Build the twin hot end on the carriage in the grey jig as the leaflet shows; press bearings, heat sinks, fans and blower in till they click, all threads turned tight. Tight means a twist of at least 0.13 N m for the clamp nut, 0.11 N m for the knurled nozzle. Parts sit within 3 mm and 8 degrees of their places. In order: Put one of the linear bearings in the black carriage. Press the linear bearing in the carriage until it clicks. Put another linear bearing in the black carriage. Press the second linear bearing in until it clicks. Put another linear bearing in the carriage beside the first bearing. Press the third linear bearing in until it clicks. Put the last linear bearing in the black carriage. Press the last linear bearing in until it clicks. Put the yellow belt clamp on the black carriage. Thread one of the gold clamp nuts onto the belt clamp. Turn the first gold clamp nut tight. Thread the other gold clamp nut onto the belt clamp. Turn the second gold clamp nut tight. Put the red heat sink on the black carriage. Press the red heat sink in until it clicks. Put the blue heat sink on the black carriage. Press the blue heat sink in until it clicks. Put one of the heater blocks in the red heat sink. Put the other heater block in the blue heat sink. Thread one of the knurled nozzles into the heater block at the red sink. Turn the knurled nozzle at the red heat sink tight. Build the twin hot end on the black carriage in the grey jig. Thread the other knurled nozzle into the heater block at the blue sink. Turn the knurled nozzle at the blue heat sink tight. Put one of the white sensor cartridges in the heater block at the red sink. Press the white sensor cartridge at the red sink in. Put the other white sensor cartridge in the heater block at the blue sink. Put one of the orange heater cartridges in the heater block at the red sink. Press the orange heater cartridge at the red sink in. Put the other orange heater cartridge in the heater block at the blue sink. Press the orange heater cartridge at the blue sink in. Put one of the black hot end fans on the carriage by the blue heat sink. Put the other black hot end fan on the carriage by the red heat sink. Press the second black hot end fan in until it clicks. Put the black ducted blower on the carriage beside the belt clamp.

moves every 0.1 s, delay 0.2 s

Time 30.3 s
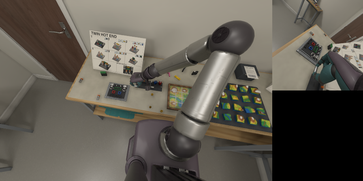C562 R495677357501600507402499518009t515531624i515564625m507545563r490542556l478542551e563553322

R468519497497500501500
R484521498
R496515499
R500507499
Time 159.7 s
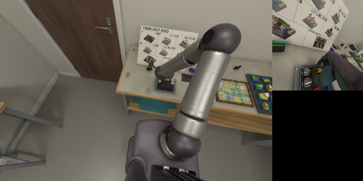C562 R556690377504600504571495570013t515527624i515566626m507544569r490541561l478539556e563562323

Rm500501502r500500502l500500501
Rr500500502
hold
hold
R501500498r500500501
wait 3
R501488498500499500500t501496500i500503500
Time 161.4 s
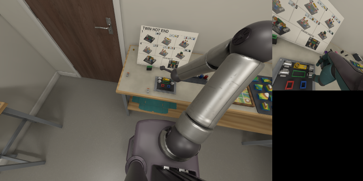C562 R573680367503600504551495586017t515524625i515569625m507543574r490541566l479539559e573551307

R553500466500478501500
R553500467500478500500
R554500467500478500500
R554500467500478500500
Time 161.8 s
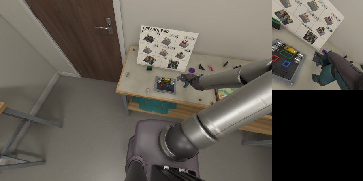C562 R591680356501600504526496596017t515524625i515569625m507543574r490541566l479539559e592551288

R554500466500478500500
R555500466500478500500
R554500466500478500500e526548428
R554501466500479500500e518547440
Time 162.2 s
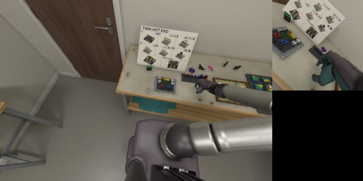C562 R612678341500600503498497600017t515524625i515569625m507543574r490541566l479539559e612559258

R552503467500479500500e514545455
R549509469500479500500
R542516473500480500500
R529522481500484500500
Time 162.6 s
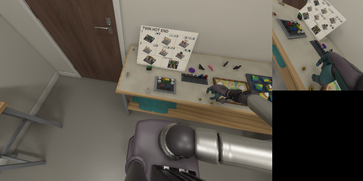C562 R630679331500600503475497597017t515524625i515569625m507543574r490541566l479539559e620576235

R515523489499490500500
R504517496499495500500
hold
hold
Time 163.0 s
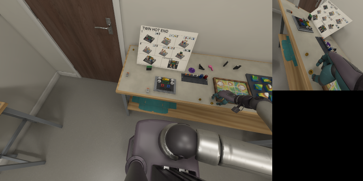C562 R642686324499600504456496590017t515524625i515569625m507543574r490541566l479539559e624590231

hold
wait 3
R498499501
hold
hold
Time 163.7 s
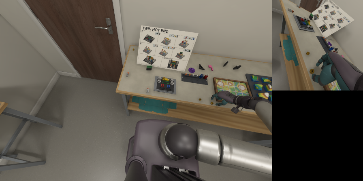C562 R642688323499600503455497589017t515524625i515569625m507543574r490541566l479539559e625592232

hold
R499507499
R498514499
R498518498501499500500
R498515499
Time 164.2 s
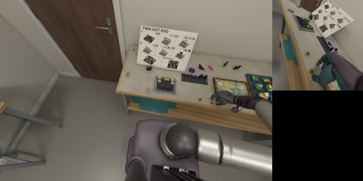C562 R642688324499600503455497589017t515524625i515569625m507543574r490541566l479539559e625592232

R499509499
hold
hold
hold
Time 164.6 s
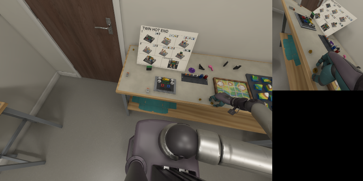C562 R641694323498600504454496589017t515524625i515569625m507543574r490541566l479539559e626596232

Rt500507500i500496500
hold
Rt500507500i500495500
Rt500506500i500495500
Rt500505500i500495500
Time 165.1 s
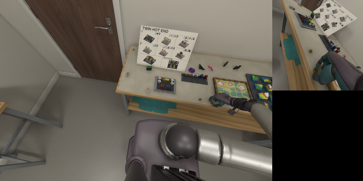C562 R641694323498600504454496589013t515527625i515568625m507543574r490541566l479539559e626596232

Rt500505500i500495500
Rt500504499i500496499
Rt501510496i501490496m500500498r500500498l500501499
Rt502517493i503484494m500500497r500500497l501500497
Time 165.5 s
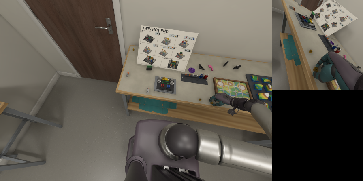C562 R641694323498600504454496589005t515533625i515563626m507543574r490541566l479539559e626596232

Rt502518493i503484494m500500497l501501497
Rm500500497r500500497
Rm500500497r500500497l501501498
Ri502484495m500500497l500500498
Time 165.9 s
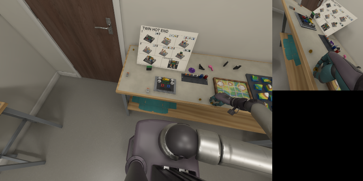C562 R641694323498600504454496589003t514535624i516561625m507543571r490541563l479539557e626596232

Rm500500497r500500497l500500498
hold
Rt504516495m500500497r500501497l500501498
R498498500
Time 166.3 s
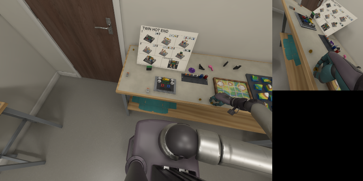C562 R641694323498600504454496589002t514535624i516562625m507544568r490541561l479540555e626596232

R495490502m500500497r500501498l500501498
R490480505
R478475514m500501498r500501498l500501499
R465476523
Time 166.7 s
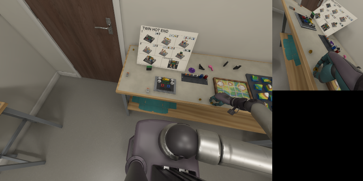C562 R641693323498600504454496589003t515535624i516561625m507544565r490541558l478541552e626595232

R453481530
R449486533
R446490534
R446491534
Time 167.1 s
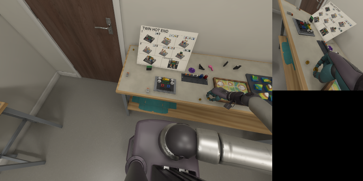C562 R631685331499600504454496589003t515535624i515561625m507545563r490542556l478542551e624587236

R446491534
R446491534
R446491534
R446491534
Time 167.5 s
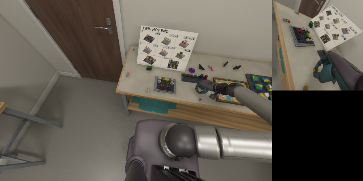C562 R612682343499600503454496589003t515535624i515561625m507545563r490542556l478542551e623579248

R446491534
R446491534
R446492534
R447494533501500500500
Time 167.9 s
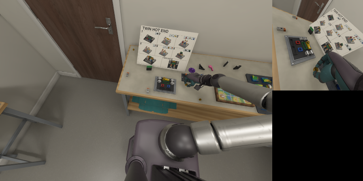C562 R595679354499600503454496589003t515535624i515561625m507545563r490542556l478542551e619571265

R450502531
R457511526
R471519517
R485521508
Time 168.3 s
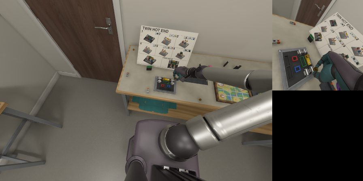C562 R573679369498600503454496589003t515535624i515561625m507545563r490542556l478542551e608567286

R495515502
R499507500
hold
R500500499
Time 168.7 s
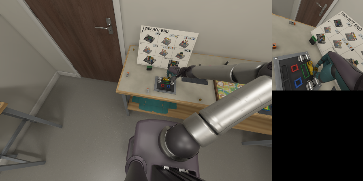C562 R564686375498600504454496589003t515535624i515561625m507545563r490542556l478542551e604570297

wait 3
R500499499
R501499498
hold
hold
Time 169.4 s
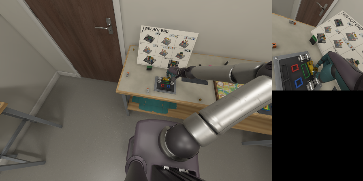C562 R564687375498600504454496589003t515535624i515561625m507545563r490542556l478542551e604571297

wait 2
R500500500
R500501500500501500500
R500503500
R500504500
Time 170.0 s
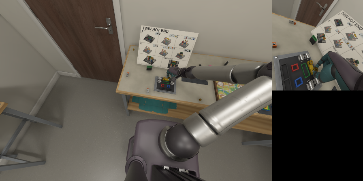C562 R564687375498600504454496589003t515535624i515561625m507545563r490542556l478542551e605571297

R500505499
R500504499
R500503499
hold
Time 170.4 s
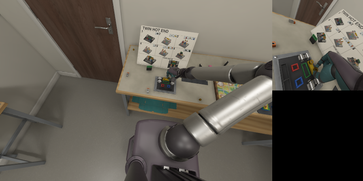C562 R564688375498600504455496589003t515535624i515561625m507545563r490542556l478542551e605571298

hold
hold
R500500499500502500500
R499500499500504500500
R499500499500510500500
